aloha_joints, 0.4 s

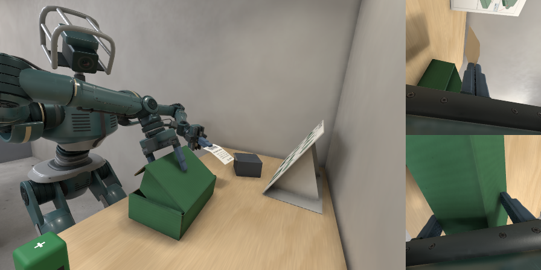R joints 110 18 -105 102 -99 72 -9, 496 -12 118, 44 4 -89, 89 8 45, 94. L joints 70 79 -87 130 -11 -28 3, 508 228 144, 91 -39 -17, 15 -7 99, 0. Torso joints 285. Base. Camera 830 -447 360, -45 86 -22, 88 47 6
[1.221, 1.378, -1.510, 2.267, -0.196, -0.495, 0.050, 0.00, 1.921, 0.320, -1.831, 1.787, -1.736, 1.264, -0.154, 0.85, 0.285, 0.000, 0.000, 0.000]

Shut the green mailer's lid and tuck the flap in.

[1.223, 1.375, -1.510, 2.263, -0.191, -0.493, 0.047, 0.00, 1.884, 0.300, -1.824, 1.696, -1.637, 1.281, -0.254, 0.84, 0.284, 0.000, 0.000, 0.000]
